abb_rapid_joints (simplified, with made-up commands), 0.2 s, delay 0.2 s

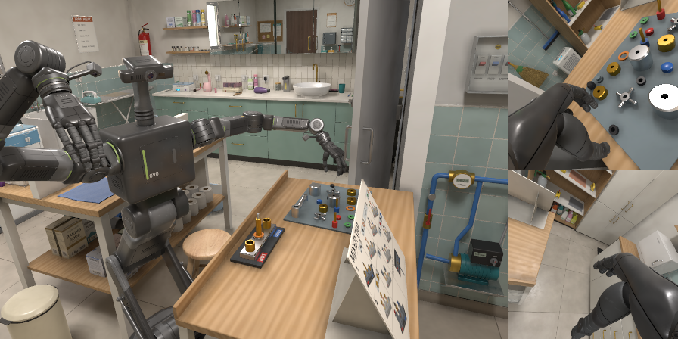R joints 139 65 -83 100 -82 106 -144, 367 -340 465, 0 0 -100, 100 0 0, 96, tips 15 -12 123, 21 106 124, 4 106 125, -13 107 122, -28 104 102. L joints 118 100 -120 65 116 -55 -49, 338 711 86, 6 0 -100, -100 8 -6, 61, tips 15 -7 124, 24 -82 125, 6 -84 125, -10 -40 66, -22 -39 60. Torso joints 328. Base. Camera 1116 -592 703, -65 66 -37, 72 69 -4
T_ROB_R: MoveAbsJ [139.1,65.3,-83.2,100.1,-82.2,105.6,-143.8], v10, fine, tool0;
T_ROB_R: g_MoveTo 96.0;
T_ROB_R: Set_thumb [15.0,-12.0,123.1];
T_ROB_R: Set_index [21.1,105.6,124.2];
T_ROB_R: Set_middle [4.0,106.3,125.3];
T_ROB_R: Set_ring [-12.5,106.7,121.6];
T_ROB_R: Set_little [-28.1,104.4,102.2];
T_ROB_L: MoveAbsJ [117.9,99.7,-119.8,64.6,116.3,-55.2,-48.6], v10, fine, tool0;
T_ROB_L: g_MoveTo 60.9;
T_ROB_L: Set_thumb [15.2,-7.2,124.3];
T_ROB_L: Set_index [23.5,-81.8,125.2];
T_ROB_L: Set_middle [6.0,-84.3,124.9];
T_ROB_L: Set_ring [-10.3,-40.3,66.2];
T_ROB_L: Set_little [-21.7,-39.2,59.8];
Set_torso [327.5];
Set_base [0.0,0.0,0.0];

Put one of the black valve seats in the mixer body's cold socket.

T_ROB_L: MoveAbsJ [117.4,99.5,-121.7,64.4,118.2,-53.3,-49.8], v40, fine, tool0;
T_ROB_L: g_MoveTo 36.1;
T_ROB_L: Set_thumb [15.1,-21.6,124.3];
T_ROB_L: Set_index [23.6,-71.5,125.1];
T_ROB_L: Set_middle [6.0,-72.5,124.8];
T_ROB_L: Set_ring [-10.4,-40.6,65.8];
T_ROB_L: Set_little [-21.4,-39.2,59.8];
